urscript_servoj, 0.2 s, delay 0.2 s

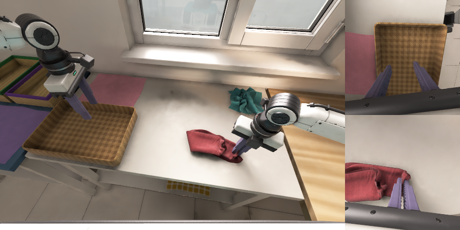R joints 53 60 -72 119 68 -82 86, 377 -247 775, 3 6 -100, -48 -87 -7, 6. L joints 110 51 -118 96 101 -77 -48, 485 298 899, 0 1 -100, -100 -3 0, 60. Torso joints 336. Base. Head 0 52. Camera 144 0 1298, 62 0 -79, 0 -100 0
servoj([0.9273, 1.0551, -1.2586, 2.0766, 1.1834, -1.4268, 1.4932]) # right
rq_move(243) # right
servoj([1.9157, 0.8886, -2.0591, 1.6683, 1.7625, -1.3444, -0.8389]) # left
rq_move(135) # left
set_torso([0.336])
set_base([0.000, 0.000, 0.0000])
set_head([-0.0003, 0.9086])

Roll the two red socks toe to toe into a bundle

servoj([0.9250, 1.0338, -1.2651, 2.0613, 1.1750, -1.4276, 1.4986]) # right
rq_move(247) # right
servoj([1.9154, 0.8860, -2.0585, 1.6646, 1.7643, -1.3457, -0.8405]) # left
set_head([-0.0019, 0.9086])
